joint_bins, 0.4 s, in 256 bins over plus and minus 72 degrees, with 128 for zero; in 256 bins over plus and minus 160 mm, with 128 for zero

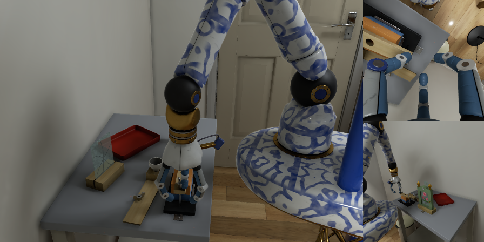R joints -25 26 33 122 -23 39 -33, 291 304 90, 0 0 -100, -29 96 0, 46, tips 0 -33 147, 26 15 147, -26 15 147. Torso joints 525. Base. Camera 29 888 608, 37 -81 -46, -91 -41 0

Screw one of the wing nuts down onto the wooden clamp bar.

130 131 130 125 126 130 118 79 128 129 127 128 128 128 128 128 128 128 128 128 128
